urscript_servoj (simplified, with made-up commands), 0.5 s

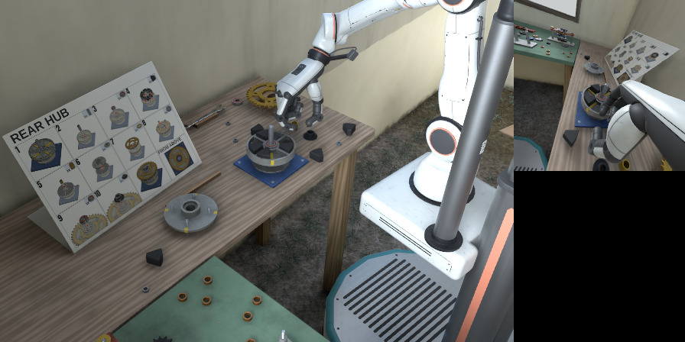R joints -3 4 123 26 77 -115, 419 187 80, -27 12 -96, 24 97 5, 15, tips 24 41 155, 24 92 157, 9 61 105, -14 57 93, -30 56 84. Torso joints 394. Base. Camera -482 1052 957, 61 -47 -64, -62 -78 -1
servoj([-0.0566, 0.0760, 2.1439, 0.4625, 1.3485, -2.0157])
rq_move(227)
set_thumb([0.024, 0.041, 0.155])
set_index([0.024, 0.092, 0.157])
set_middle([0.009, 0.061, 0.105])
set_ring([-0.014, 0.057, 0.093])
set_little([-0.030, 0.056, 0.084])
set_torso([0.394])
set_base([0.000, 0.000, 0.0000])

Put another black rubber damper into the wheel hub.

servoj([-0.0196, 0.1013, 2.2371, 0.4211, 1.4210, -2.0720])
rq_move(228)
set_index([0.024, 0.092, 0.156])
set_middle([0.008, 0.061, 0.105])
set_little([-0.030, 0.056, 0.085])
set_base([0.000, 0.000, -0.0001])
